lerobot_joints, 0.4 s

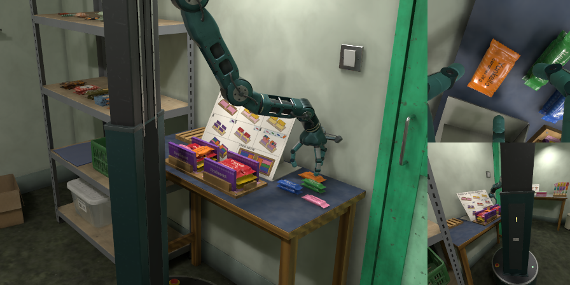R joints -35 21 58 21 -44 146, 448 294 57, -1 -1 -100, -53 -85 1, 101, tips 0 -59 153, 51 29 153, -51 29 152. Torso joints 824. Base. Camera 614 -1328 730, -30 89 -34, 95 32 1
{"j1.pos": -35.2, "j2.pos": 21.2, "j3.pos": 57.7, "j4.pos": 21.2, "j5.pos": -43.7, "j6.pos": 146.4, "grip.pos": 68, "thumb_x.pos": 0.0, "thumb_y.pos": -58.9, "thumb_z.pos": 152.5, "index_x.pos": 50.7, "index_y.pos": 29.3, "index_z.pos": 152.8, "middle_x.pos": -50.7, "middle_y.pos": 29.3, "middle_z.pos": 152.3, "t1.pos": 824.3, "forward.pos": 0.0, "left.pos": 0.0, "turn_left.pos": 0.0}

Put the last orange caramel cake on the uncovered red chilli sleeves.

{"j1.pos": -35.5, "j2.pos": 22.3, "j3.pos": 53.8, "j4.pos": 22.4, "j5.pos": -40.6, "j6.pos": 144.9, "grip.pos": 68, "thumb_x.pos": 0.0, "thumb_y.pos": -57.5, "thumb_z.pos": 152.5, "index_x.pos": 50.0, "index_y.pos": 28.7, "index_z.pos": 152.8, "middle_x.pos": -49.4, "middle_y.pos": 28.1, "middle_z.pos": 152.3, "t1.pos": 824.3, "forward.pos": 0.0, "left.pos": 0.0, "turn_left.pos": 0.0}
